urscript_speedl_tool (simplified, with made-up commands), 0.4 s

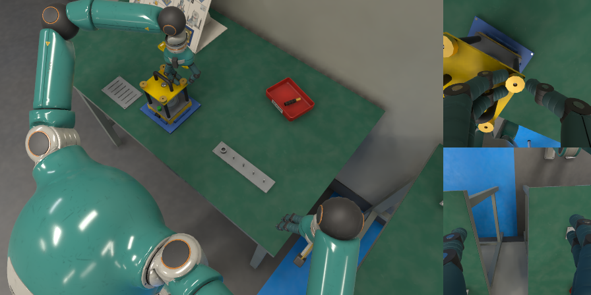R 184 764 138, 0 100 1, -76 -1 65, 126, tips 0 -75 146, 12 74 147, -12 74 147. L -142 816 665, 0 100 -1, 98 0 -22, 21, tips 0 20 145, 12 -19 146, -12 -18 146. Base. Camera 968, -2 89 46, 100 2 0

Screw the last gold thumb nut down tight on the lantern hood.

right: speedl(in_tool([0.000, 0.000, 0.000, 0.00, 0.00, 0.00]), a=5)
right: rq_move(0)
right: set_thumb([0.000, 0.000, 0.000])
right: set_index([0.000, 0.000, 0.000])
right: set_middle([0.000, 0.000, 0.000])
left: speedl(in_tool([0.000, 0.000, 0.000, 0.00, 0.00, -0.05]), a=5)
left: rq_move(208)
left: set_thumb([0.000, 0.002, 0.000])
left: set_index([0.000, 0.000, 0.000])
left: set_middle([0.000, 0.000, 0.000])
set_base([0.000, 0.000, 0.000])
